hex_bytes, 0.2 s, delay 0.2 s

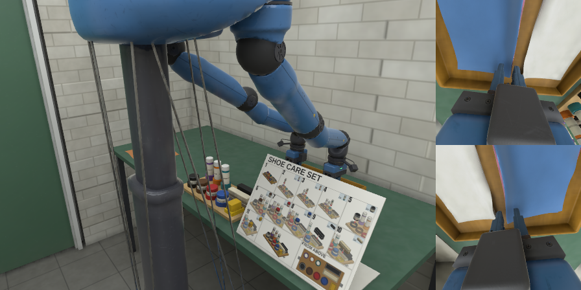R 458 642 1195, -5 100 -5, 80 7 60, 24. L 337 640 1359, -6 100 -4, -79 -7 -60, 20. Base. Camera 680, -1 33 94, 100 3 0

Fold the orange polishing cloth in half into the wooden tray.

8057D77FF82D7F2802B7D7FC82380E7E87F9800B7F800800800
